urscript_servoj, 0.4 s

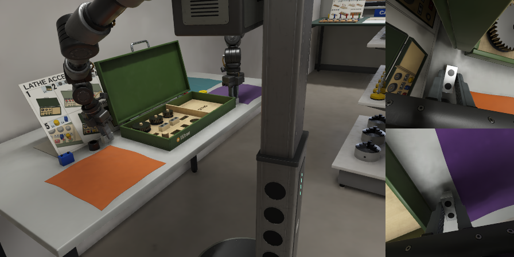R joints 42 75 -108 104 -27 -23 129, 223 -509 27, 0 0 -100, -39 -92 0, 21. L joints 64 -1 -114 39 -44 14 39, 562 38 28, -4 -30 -95, -99 14 0, 22. Torso joints 944. Base. Camera -265 860 530, 43 -80 -41, -89 -44 -7
servoj([0.7350, 1.3102, -1.8878, 1.8067, -0.4704, -0.4018, 2.2535]) # right
rq_move(206) # right
servoj([1.1195, -0.0129, -1.9904, 0.6862, -0.7747, 0.2494, 0.6821]) # left
rq_move(204) # left
set_torso([0.944])
set_base([0.000, 0.000, 0.0000])

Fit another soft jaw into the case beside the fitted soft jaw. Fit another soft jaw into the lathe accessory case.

servoj([0.7344, 1.3091, -1.8878, 1.8072, -0.4708, -0.4032, 2.2545]) # right
rq_move(226) # right
servoj([1.1186, -0.0076, -1.9865, 0.6930, -0.7703, 0.2459, 0.6808]) # left
rq_move(226) # left
